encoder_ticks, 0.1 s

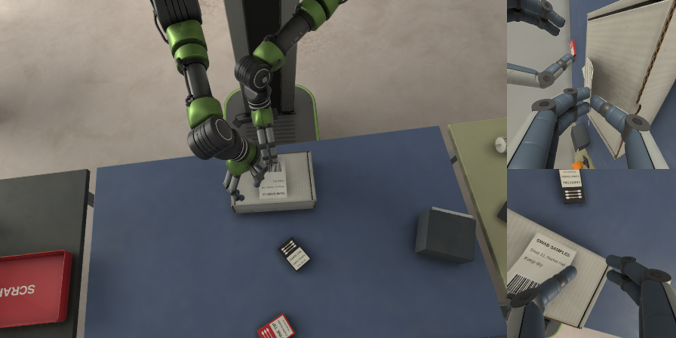R joints -13 12 78 32 -88 62, 565 -58 139, 34 -1 -94, 54 -82 20, 40, tips 0 -29 145, 12 28 146, -12 28 146. L joints -47 -5 85 -21 -71 58, 475 5 120, 87 14 -47, -48 0 -88, 0, tips 0 6 145, 12 -9 146, -12 -7 146. Torso joints 816. Base. Camera 868 18 1016, -37 -6 -92, 2 100 -8
1895,2187,2937,2408,1044,2755,40,0,-29,145,12,28,146,-12,28,146,1516,1995,3017,1810,1238,2709,0,0,6,145,12,-9,146,-12,-7,146,816,0,0,2048

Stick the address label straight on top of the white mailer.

1847,2203,2875,2410,1113,2778,40,0,-29,145,12,28,146,-12,28,146,1530,2006,3015,1854,1202,2674,0,0,0,142,12,-4,144,-12,-2,144,816,0,0,2048
